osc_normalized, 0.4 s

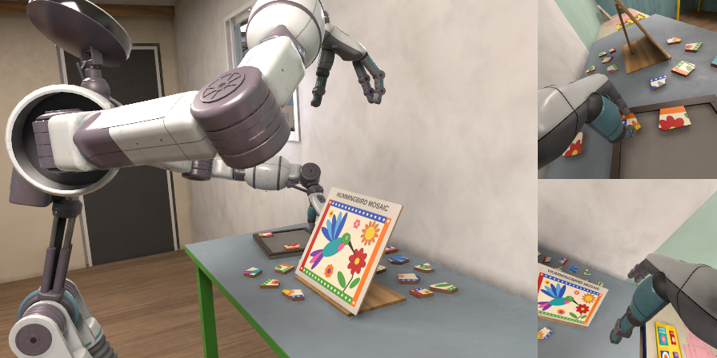R 648 -244 546, 0 0 -100, 100 0 0, 119, tips 21 -14 152, 30 130 154, 6 130 155. L 752 297 44, -18 -4 -98, -30 95 2, 14, tips 21 -33 153, 23 -81 155, 9 -54 82. Base. Camera 221 -1223 538, 23 96 -16, 97 -24 -6

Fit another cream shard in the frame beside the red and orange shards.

[0.000, 0.000, 0.000, 0.000, 0.000, 0.000, -1.00, 0.000, 0.000, 0.000, 0.000, 0.000, 0.000, 0.000, 0.000, 0.000, -0.003, -0.002, 0.055, 0.000, 0.000, 0.000, 0.60, 0.001, 0.025, 0.006, 0.002, -0.026, 0.006, 0.000, -0.003, 0.014, 0.000, 0.000, 0.000]
